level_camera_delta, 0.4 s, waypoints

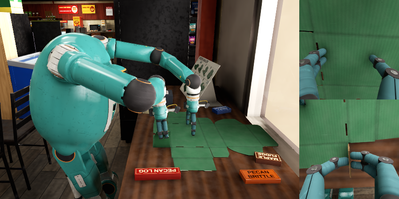R 57 472 905, 14 99 -2, -4 -2 -100, 1, tips 0 -8 128, 12 10 130, -12 10 130. L 205 508 1070, 1 100 0, -3 0 -100, 103, tips 0 57 146, 12 -62 146, -12 -64 146. Base. Camera 527, 0 32 95, 100 1 0

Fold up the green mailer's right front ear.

R502502500501499500513t500493501i500506500m500505501 L500518502500499501503t500505500i500501501m500501500 B500500500
